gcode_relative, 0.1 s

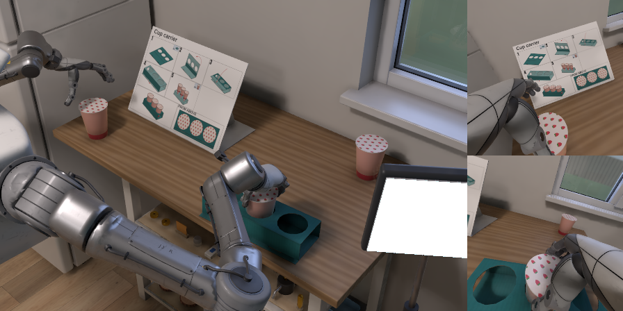R 617 -265 105, 9 33 -94, 99 -11 5, 77, tips 11 5 134, 25 99 135, 6 99 135, -11 95 132. L 545 392 160, 9 -34 -94, -99 -12 -5, 104, tips 6 32 119, 25 -134 120, 6 -134 121, -11 -135 116. Base. Camera -255 -1077 1108, 56 58 -59, 72 -70 0

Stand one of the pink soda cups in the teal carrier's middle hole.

T1 G91 G1 X-0.1 Y0.3 Z-0.6 A0.0 B0.0 C0.0 S62.6
